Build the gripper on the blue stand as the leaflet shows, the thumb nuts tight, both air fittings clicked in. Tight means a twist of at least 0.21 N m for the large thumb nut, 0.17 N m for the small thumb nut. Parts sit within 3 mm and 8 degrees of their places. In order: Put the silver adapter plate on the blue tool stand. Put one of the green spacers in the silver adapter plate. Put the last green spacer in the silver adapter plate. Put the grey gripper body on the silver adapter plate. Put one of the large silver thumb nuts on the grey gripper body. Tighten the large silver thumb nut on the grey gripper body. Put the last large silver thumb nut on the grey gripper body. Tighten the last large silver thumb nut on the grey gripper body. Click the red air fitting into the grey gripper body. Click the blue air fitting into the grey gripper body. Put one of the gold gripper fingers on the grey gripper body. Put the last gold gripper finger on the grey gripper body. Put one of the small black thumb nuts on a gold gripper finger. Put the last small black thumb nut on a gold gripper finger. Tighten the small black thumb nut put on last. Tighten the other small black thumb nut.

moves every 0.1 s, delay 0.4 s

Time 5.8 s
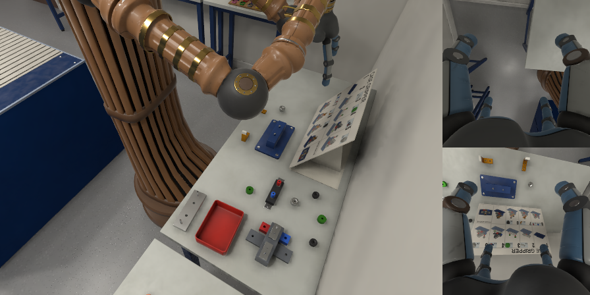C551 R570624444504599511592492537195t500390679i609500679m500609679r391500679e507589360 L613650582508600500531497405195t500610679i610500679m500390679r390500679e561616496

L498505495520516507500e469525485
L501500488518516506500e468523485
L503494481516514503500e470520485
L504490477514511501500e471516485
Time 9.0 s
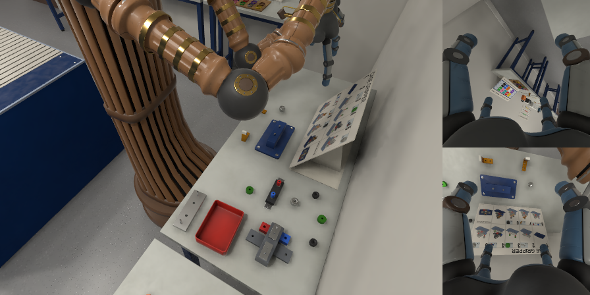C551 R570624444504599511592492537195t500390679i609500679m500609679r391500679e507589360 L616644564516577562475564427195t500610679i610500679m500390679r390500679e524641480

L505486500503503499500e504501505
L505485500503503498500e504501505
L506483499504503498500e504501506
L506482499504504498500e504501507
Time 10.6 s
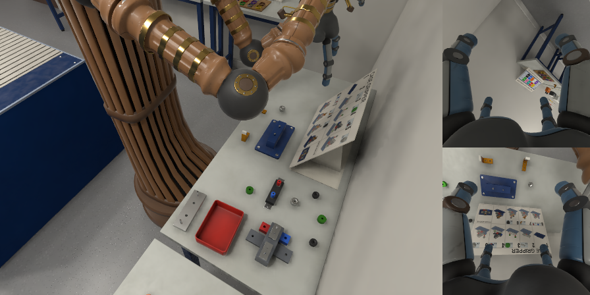C551 R570624444504599511592492537195t500390679i609500679m500609679r391500679e507589360 L629616561535560572465580451195t500610679i610500679m500390679r390500679e529644493

L504481487508507500500e501503512
L504484484507508499500e501504513
L505486481505509499500e500504514
L505488479504509499500e500504514
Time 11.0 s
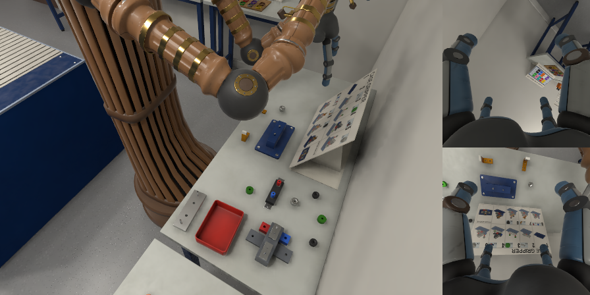C551 R570624444504599511592492537195t500390679i609500679m500609679r391500679e507589360 L632607557542551575462585463195t500610679i610500679m500390679r390500679e530645498

L505490476503510498500e500504514
L505492473501511497500e499505515
L505493472499512496500e500503515
L505494471497511495500e501503516
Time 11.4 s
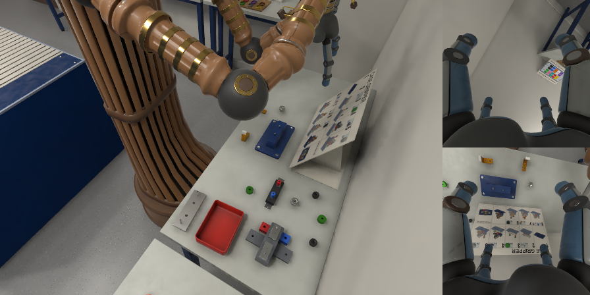C551 R570623444504599511592492537195t500390679i609500679m500609679r391500679e507589360 L635600549551544574459588476195t500610679i610500679m500390679r390500679e530647504

L504495472495510495500e502502516
L503493474494509494500e504500516
L503492478494506492500e505500517
L503492482494504492500e506499517
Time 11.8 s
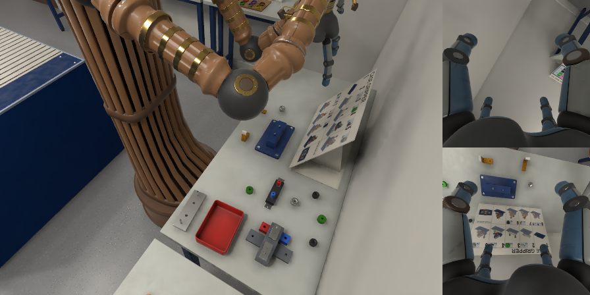C551 R570624444504599511592492537195t500390679i609500679m500609679r391500679e507589360 L638597537564541565460590483195t500610679i610500679m500390679r390500679e530649510

L502491486494502492500e507498517
L501491489494501491500e507497518
L501492491494500491500e507498519
L501494491495500492500e507497519
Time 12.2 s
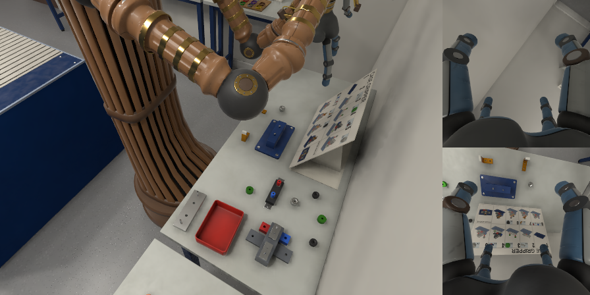C551 R570624444504599511592492537195t500390679i609500679m500609679r391500679e507589360 L641595526574539554467592479195t500610679i610500679m500390679r390500679e532649518

L500496492495500492500e506497520
L500499492495500493500e504497521
L499501493495500493500e504497521
L498503494495500494500e503497521
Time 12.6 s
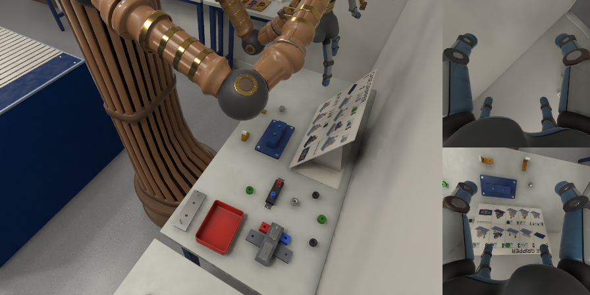C551 R570624444504599511592492537195t500390679i609500679m500609679r391500679e507589360 L642591521579534551478593471195t500610679i610500679m500390679r390500679e534648526

L498507494495500494500e502498522
L497509494495500495500e501497522
L497512495495500496500e500497522
L496513497495500496500e499497523
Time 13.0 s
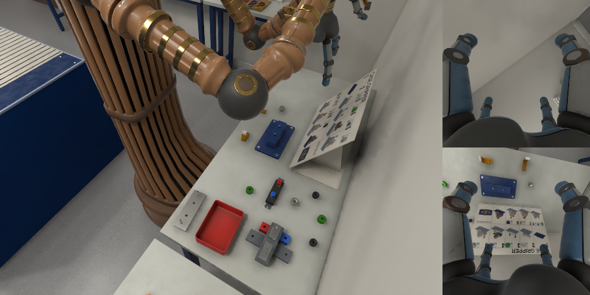C551 R570624444504599511592492537195t500390679i609500679m500609679r391500679e507589360 L642592518582529549489593464195t500610679i610500679m500390679r390500679e536648535

L495516498494500496500e497498523
L494519498494500497500e497498523
L493521499495500498500e496498522
L493523500495500499500e495498522
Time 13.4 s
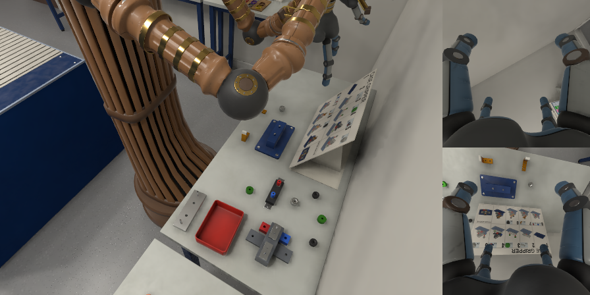C551 R570624444504599511592492537195t500390679i609500679m500609679r391500679e507589360 L642597516584526548496590457195t500610679i610500679m500390679r390500679e535647545

L492525501495499499500e494498522
L490527503494499499500e493497522
L489529504494499500500e492498522
L488531505495499501500e492498521
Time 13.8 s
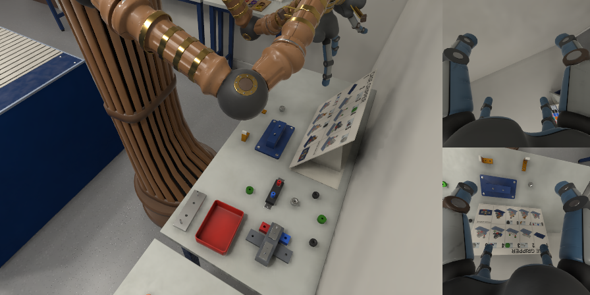C551 R570624444504599511592492537195t500390679i609500679m500609679r391500679e507589360 L640606515585526546501587450195t500610679i610500679m500390679r390500679e532647555

L487532505495499501500e492497521
L487531507494499502500e492496521
L487530509494499503500e493494522
L489529512495500504500e496489527
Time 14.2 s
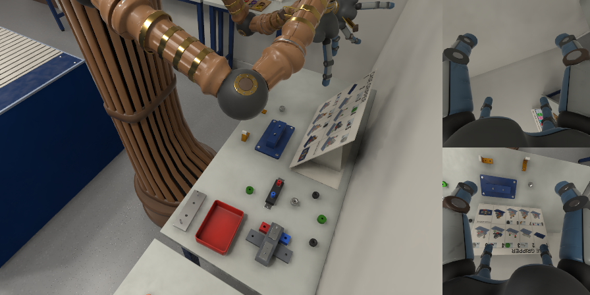C551 R570624444504599511592492537195t500390679i609500679m500609679r391500679e507589360 L636618517585528545503582443195t500610679i610500679m500390679r390500679e527647565

L493523514497502506500e501483531
L498514515499504508500e506479530
L501505513500505509500e510477527
L502499511501506508500e511476525
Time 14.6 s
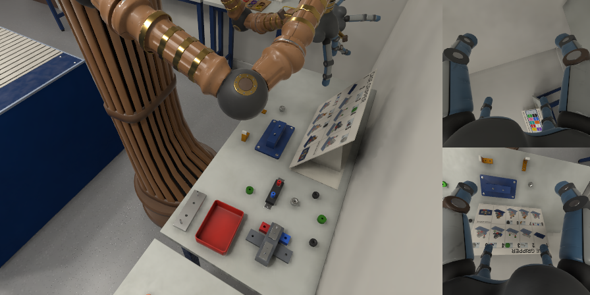C551 R570624444504599511592492537195t500390679i609500679m500609679r391500679e507589360 L631633520584533544502577437195t500610679i610500679m500390679r390500679e523644576

L503495510502506507500e512476523
L503493509502506507500e512476521
L502491508502506507500e512475519
L501490508502505506500e511474518
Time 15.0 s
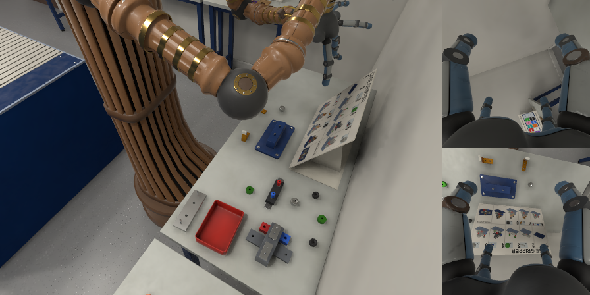C551 R570624444504599511592492537195t500390679i609500679m500609679r391500679e507589360 L631639526582541539492577436195t500610679i610500679m500390679r390500679e524637586

L500490507502505506500e510475517
L500490505502506506500e510475516
L499490505502506506500e508476515
L498490505503505506500e508476513
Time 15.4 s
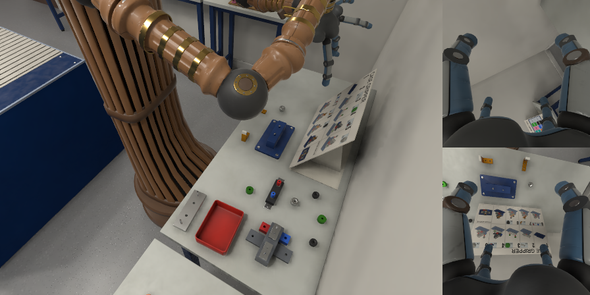C551 R570624444504599511592492537195t500390679i609500679m500609679r391500679e507589360 L633637530581548533478577441195t500610679i610500679m500390679r390500679e529624599

L497490505503505506500e508476512
L497491504502505505500e507477511
L496491503502504505500e507478511
L495491503502504505500e507478509
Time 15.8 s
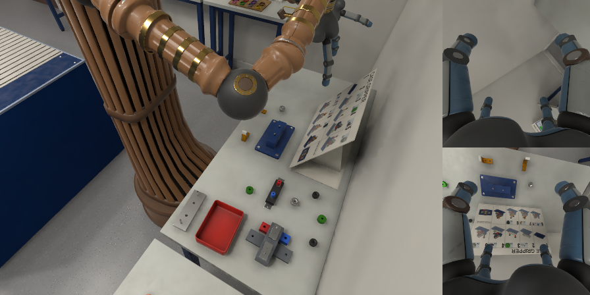C551 R570624444504599511592492537195t500390679i609500679m500609679r391500679e506589360 L633633533579554528466577446195t500610679i610500679m500390679r390500679e533613606

L495492503502504505500e505479509
L495492503502504505500e505480507
L495492502502503504500e505481507
L494493502502503504500e504482506
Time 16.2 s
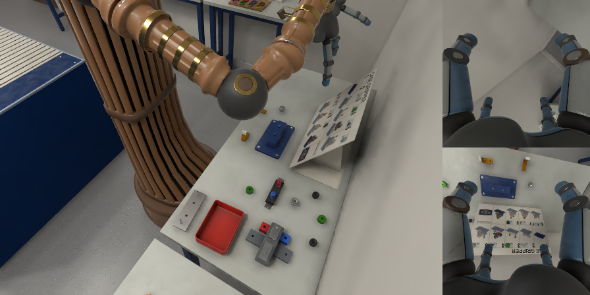C551 R570624444504599511592492537195t500390679i609500679m500609679r391500679e506589360 L632630534577559525457576452195t500610679i610500679m500390679r390500679e535603611

L494494502502503504500e503483506
L494494502501503504500e503484505
L494494502501502503500e503486504
L495494502502502503500e503487504
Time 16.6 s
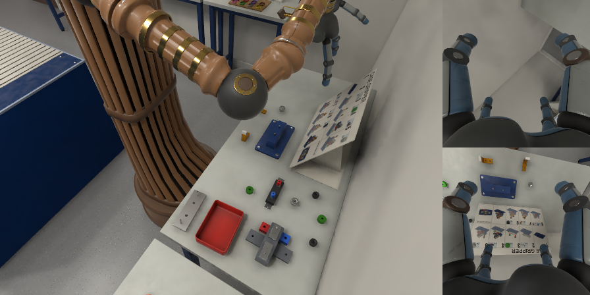C551 R570624444504599511592492537195t500390679i609500679m500609679r391500679e506589360 L630627536574563523449575457195t500610679i610500679m500390679r390500679e536595614

L495495501502502503500e504488502
L495495501501502503500e503489502
L495495501e502490502
L495496501501501502500e502492501
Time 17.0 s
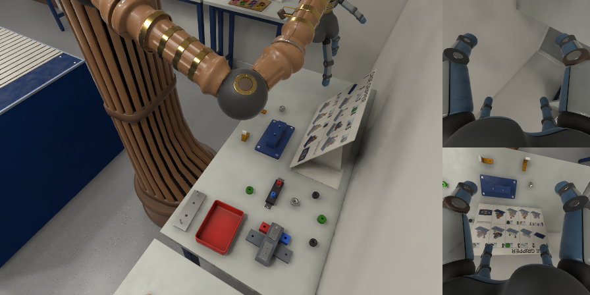C551 R570624444504599511592492537195t500390679i609500679m500609679r391500679e506589360 L628625537571567521444573461195t500610679i610500679m500390679r390500679e537588617

L496497500501501502500e503494500
L496497500e502494501
L497497500500501501500
hold
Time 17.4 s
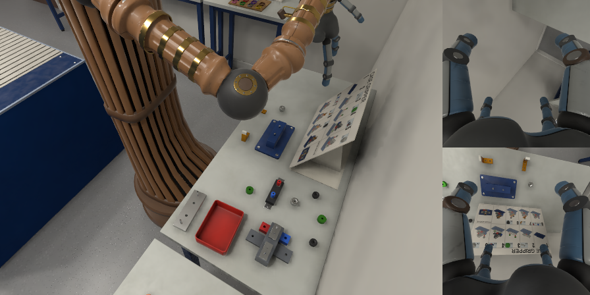C551 R570624444504599511592492537195t500390679i609500679m500609679r391500679e506589360 L627624537569569521440571463195t500610679i610500679m500390679r390500679e537584618

hold
hold
R491505492t500504500i496500500m500496500r504500500e494495489
R483511484t500510500i490500500m500490500r510500500e487489477
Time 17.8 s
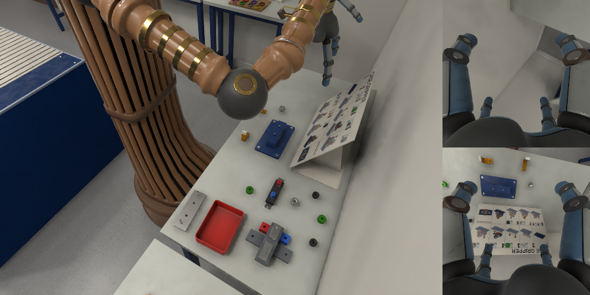C551 R570624444504599511592492537195t500390679i609500679m500609679r391500679e506589360 L626623538568570520438570465195t500610679i610500679m500390679r390500679e537582619

R475516476t500511500i488500500m500488500r511500500e478486466 L497498499501500500500
R469520470t500510500i489500500m500489500r511500500e470497465
R464524466t500507500i489500500m500489500r511500500e462512467
R462527464t500505500i489500500m500489500r511500500e457521470
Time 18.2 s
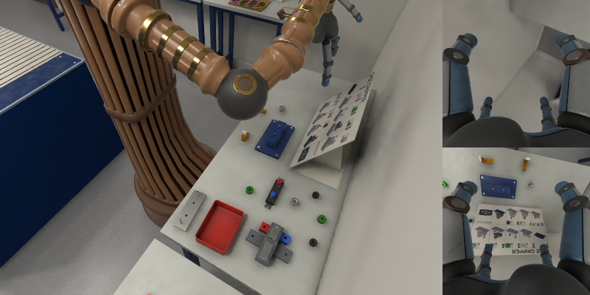C551 R568625442504599510592492538194t500393679i607500679m500607679r393500679e503587354 L626623538568570520438570465195t500610679i610500679m500390679r390500679e537582619

R461528464t500505500i489500500m500489500r511500500e454522472
R461527464t500506500i489500500m500489500r511500500e452520474
R461526464t500508500i489500500m500489500r511500500e450517476
R462527463499498501500t500508500i489500500m500489500r511500500e449514479
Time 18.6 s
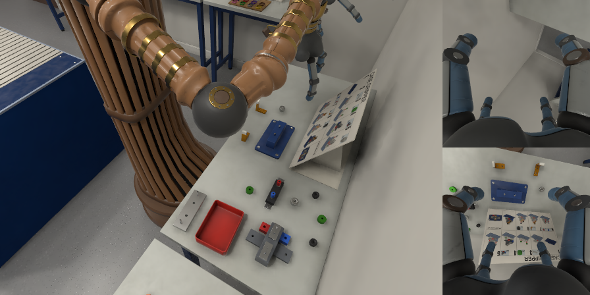C551 R554635430505599511592491537167t500406679i592500679m500592679r408500679e487590339 L626623538568570521438570465195t500610679i610500679m500390679r390500679e537581619

R462527463499491501500t500509500i489500500m500489500r511500500e449509481
R461527464499484501500t500509500i489500500m500489500r511500500e450503482
R462527464498479501500t500509500i488500500m500488500r512500500e452497483
R462526463497476501500t500509500i488500500m500488500r512500500e454492485
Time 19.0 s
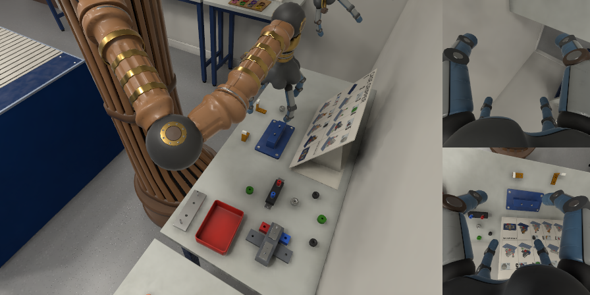C551 R538647414505599511592491538145t500414679i578500679m500579679r421500679e463599329 L626623538568570521438570465195t500610679i610500679m500390679r390500679e537581619

R462526464497474501500t500509500i495500500m500495500r510500500e456488486
R462527464497473501500t500511500i494500500m500495500r506500500e456485486
R462527464498472500500t500512500m500496500r504500500e453492492
R462526464498471500500t500501499i497500499m500497499r503500499e453491494
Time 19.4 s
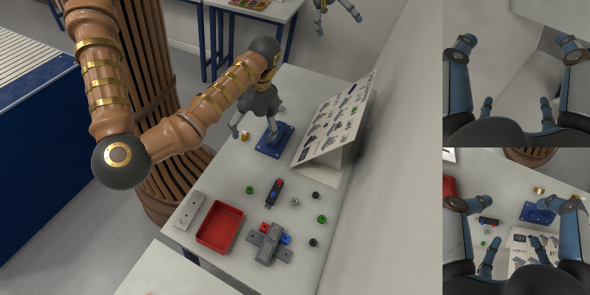C551 R523658400502599510582492557124t500424679i567500679m500567679r433500679e446599323 L625623538568570521438570465195t500610679i610500679m500390679r390500679e537581619

R461527464497470500500t500508498i484500496m500484496r515500496
R462527464497471499500t500503500i499500500m500499500r500500499
R462526464498472499500r497500501
R462526465498473499500t500502501
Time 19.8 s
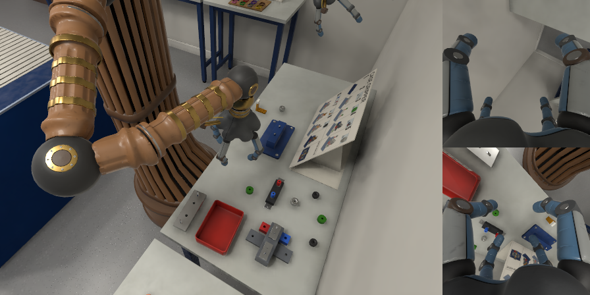C551 R505672383499600507548495588101t500438679i558500679m500559679r442500679e419594317 L626623538568570520438570465195t500610679i610500679m500390679r390500679e537581619

R463525466498475499500
R466523468499478498500
R470520472499483499500
R475517477499487499500
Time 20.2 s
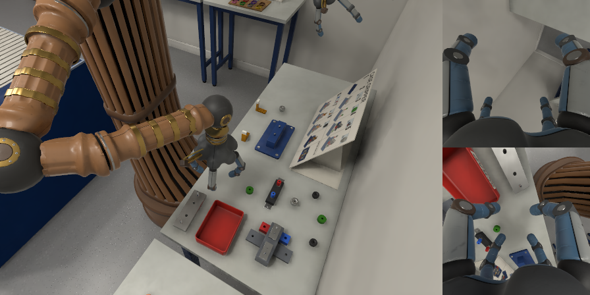C551 R488684367498600502505498600094t500442679i555500679m500555679r445500678e400583316 L625623538568570521438570465195t500610679i610500679m500390679r390500679e537581619

R481513483500491499500
R486509488500495500500
R492504494499497500500
hold
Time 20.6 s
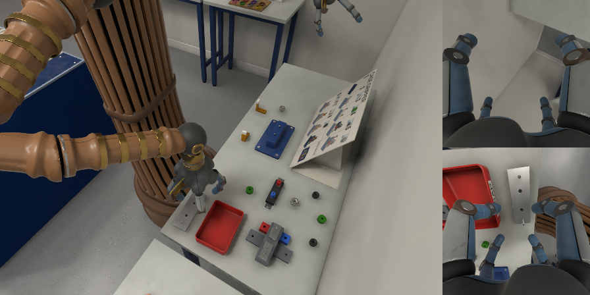C551 R474694354499600500475499597094t500443679i557500679m500557679r444500679e389575317 L625623538568570521438570465195t500610679i610500679m500390679r390500679e537581619

hold
hold
hold
hold
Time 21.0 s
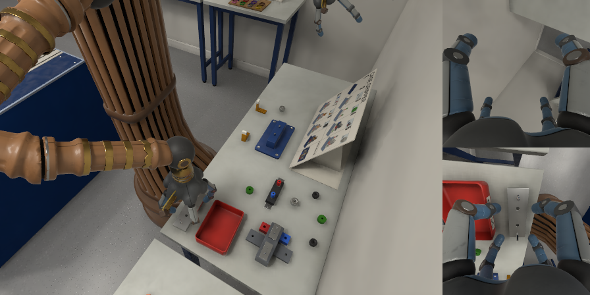C551 R470697350500600500467500594094t500444679i557500679m500557679r443500679e386574317 L625623537568570521438570465195t500610679i610500679m500390679r390500679e537581619

R499499501
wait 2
R499508502500501500500
R498518504
R499522504
R499521502
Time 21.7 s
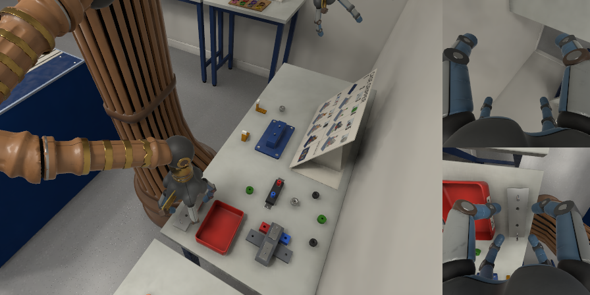C551 R470697350500600500467500594094t500444679i557500679m500557679r443500679e386574317 L625623538568570521438570465195t500610679i610500679m500390679r390500679e537581619

R499516501
R499511501
R499505501
hold
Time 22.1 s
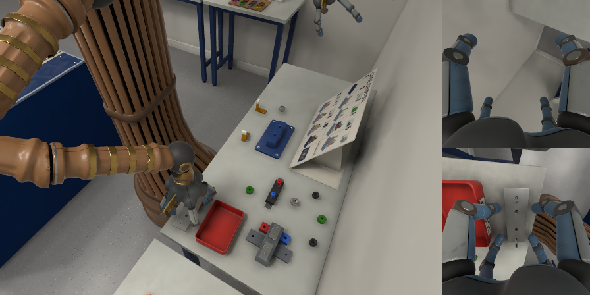C551 R470706351500600500468500595094t500444679i557500679m500557679r443500679e387580318 L625623538568570521438570465195t500610679i610500679m500390679r390500679e537581619

hold
hold
Rt500503500i497501500m500498500r502501500
Rt500509500i492500500m500492500r508501500
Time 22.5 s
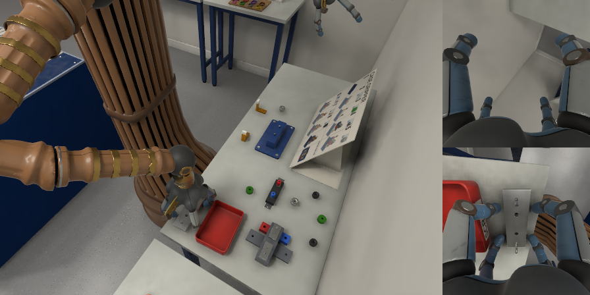C551 R470708351500600500468500595093t500444679i557500679m500556679r444499679e388581318 L625623538568570521438570465195t500610679i610500679m500390679r390500679e537581619

Rt500512500i488500500m500488500r511501500
Rt500512500i488500500m500488500r511500500
Rt500505500i489500500m500490500r510500500
Rt500501500i499500500m499500500r499500500
Rt500510496i487500496m500487496r512501496
Rt500520491i474500489m500474489r525501489
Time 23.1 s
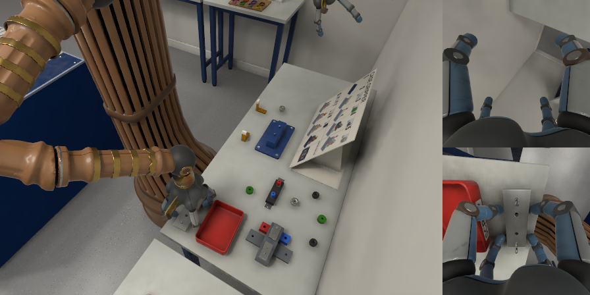C551 R470708351500600500468500595077t500453679i550500679m500549679r451500679e388582318 L625623538568570521438570465195t500610679i610500679m500390679r390500679e537581619

Rt500527488i464499483m500464483r535501484
Ri466497485m497468486r531503486
Rt500521491i468492486m492473488r526509488
Ri473484488m488476489r523513490
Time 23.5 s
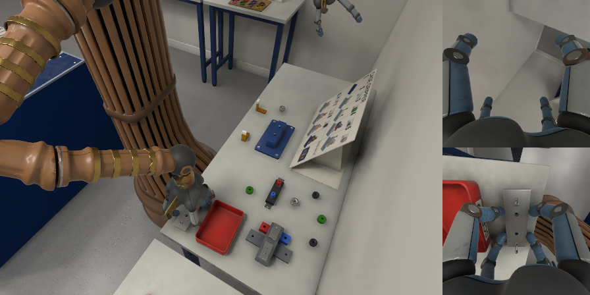C551 R470708351500600500468500595068t500457678i545502678m502544677r457498677e388582318 L626623538568570521438570465195t500610679i610500679m500390679r390500679e537581619

Ri474481488r523515489
Ri474480488m487476489r523516489
R499499502i474478488m486476489r524517489
R499489502i474477487r524518488
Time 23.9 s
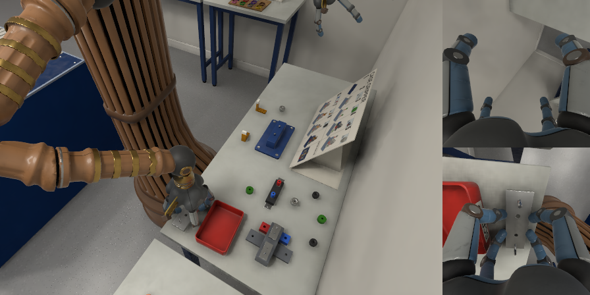C551 R470708351500600499468501595058t500460676i539510675m507538675r463492675e388582319 L625623538568570521438570465195t500610679i610500679m500390679r390500679e537581619

R501477503i474475487m485476489r524519488
R512471513501500500500t500521491i474474487m484476489r524520488
R524472525i474473487m483476489r524521488
R533477533500501500500m482476489r525522487
R537482536e542518496
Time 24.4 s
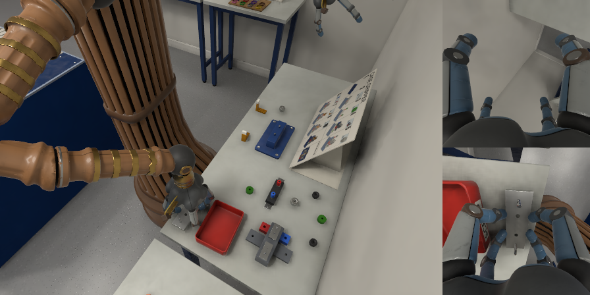C551 R470705351500600499468501595058t500460677i539509676m507538675r463493675e387579318 L626623537568570521438570465195t500610679i610500679m500390679r390500679e537581619

R537485538t501521491i473474486m480476488r525524487
R536485538500501500500
R536485537
R537487537t501521490m478475487r525524486
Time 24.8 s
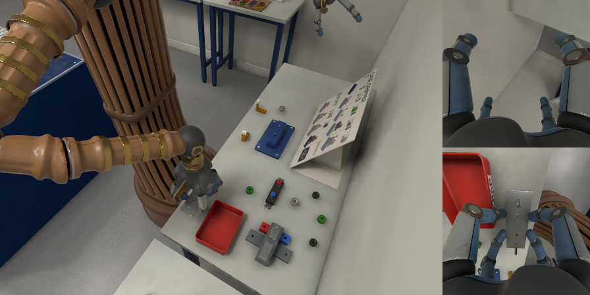C551 R481695362500600500469500595059t500460677i540508676m508538676r463494675e401582315 L625623538568570521438570465195t500610679i610500679m500390679r390500679e537581619

R537489538501501500500
R537490538
R537491538500501499500t501521490i474474486m476475487
R537493537500501499500
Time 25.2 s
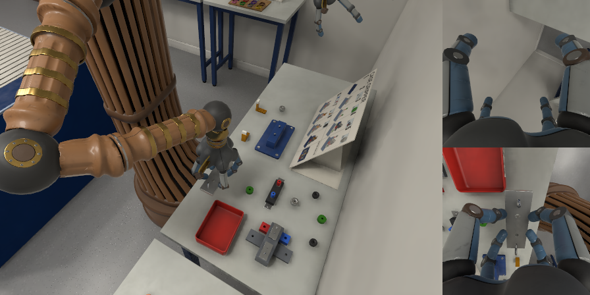C551 R498689378500600500470500595059t500460677i540508676m508538676r463494676e423589316 L626623538568570521438570465195t500610679i610500679m500390679r390500679e537581619

R537495538
R537497538500501499500t501521491m475475487
R537499538t501521491
R537500538t501521491
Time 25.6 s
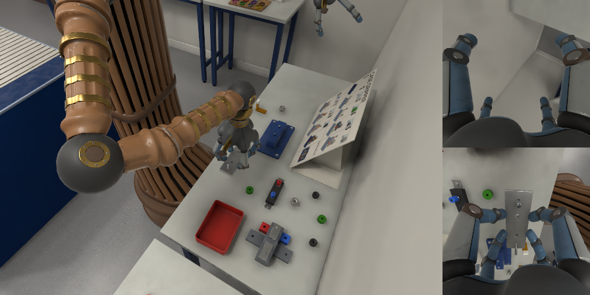C551 R515685394500600500472500596059t500460677i540508676m507538676r463494676e446596322 L626623538568570521438570465195t500610679i610500679m500390679r390500679e537581619

R537500537500501499500t501521490
R537501537t501521490
R536502536501501499500t501521490
R533502534t501521490
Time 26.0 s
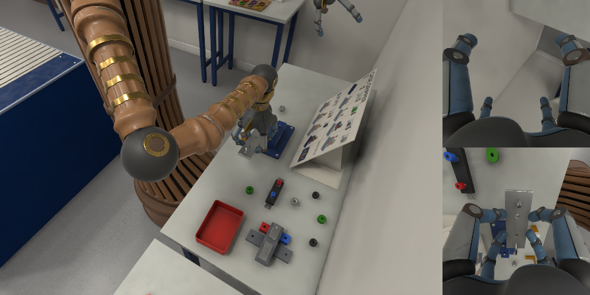C551 R532684411499600500473500596059t500460677i540508676m507538676r463494676e469602333 L626623538568570521438570465195t500610679i610500679m500390679r390500679e537581619

R527505528t502521490e529502528
R520508520t502521490e521501522
R511510510t502521490m475474486
R503511502t502521490
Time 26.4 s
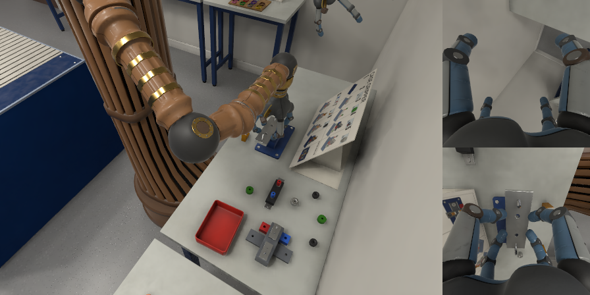C551 R548686427499600500474500597059t500460677i540508676m507538676r463494676e486605347 L626623538568570521438570465195t500610679i610500679m500390679r390500679e537581619

R499507498t502521490i473474486
Rt502521490
R498499499t502521490
Rt502521490
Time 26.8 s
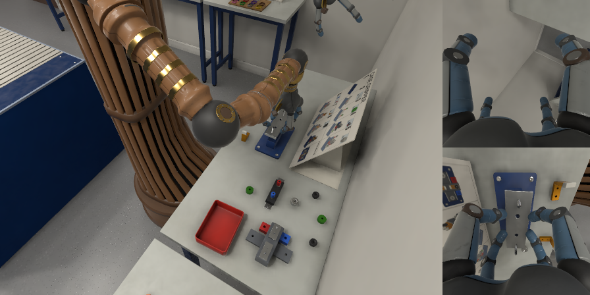C551 R556690435499600500474500597059t500460677i540508676m507538676r463494676e492606354 L626623538568570521438570465195t500610679i610500679m500390679r390500679e537581619

Rt502521490
Rt502521490
R498498499t502521490
Rt502521490
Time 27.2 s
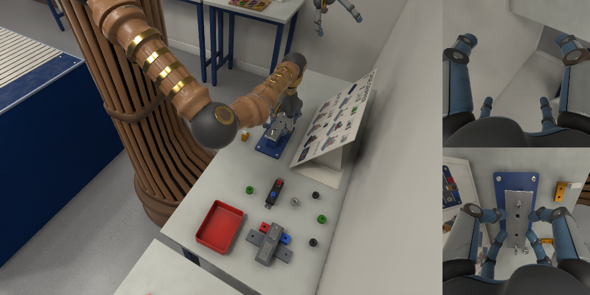C551 R556692434500600500474500597059t500460677i540508676m507538676r463494676e491607353 L626623538568570521438570465195t500610679i610500679m500390679r390500679e537581619

Rt502521490
Rt502521490
Rt502521490
Rt502521490
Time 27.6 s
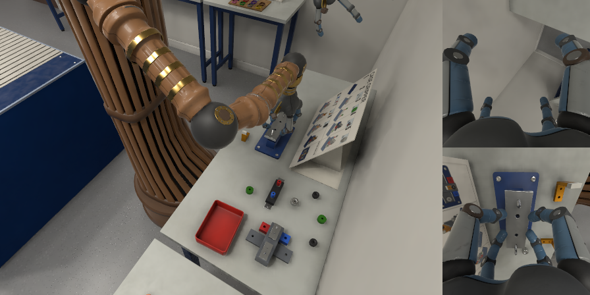C551 R556691434500600500474500597059t500460677i540508676m507538676r463494676e491607353 L626623538568570521438570465195t500610679i610500679m500390679r390500679e537581619

R499499499t502521490
R499499498499499500500t502521490
R499500497499498500500t502521490
R499500497499498500500t502521490
R498500498499498499500t502521490
R498499499t502521490
R499498499500500500500t502521490
R499498499t502521490
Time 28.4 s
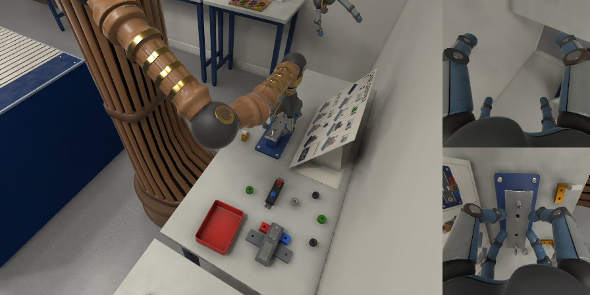C551 R556692433500600499472501596059t500460677i540508676m507538676r463494676e492606353 L626623538568570521438570465195t500610679i610500679m500390679r390500679e537581619

Rt502521490
Rt502521490
R499500500501499501500t502521490
R499501500t502521490
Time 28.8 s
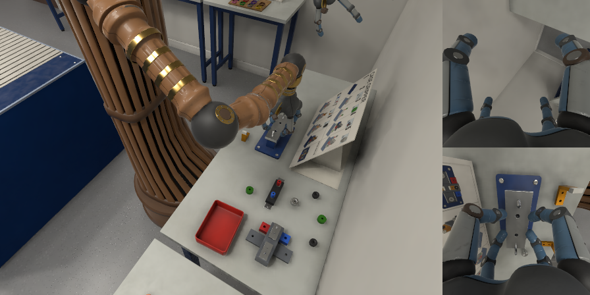C551 R556692433500600499471501596059t500460677i540508676m507538676r463494676e492606353 L626623538568570521438570465195t500610679i610500679m500390679r390500679e537581619

R498502500501500501500t502521490
R498503500t502521490
R499503499t502521490
R498503499t502521490
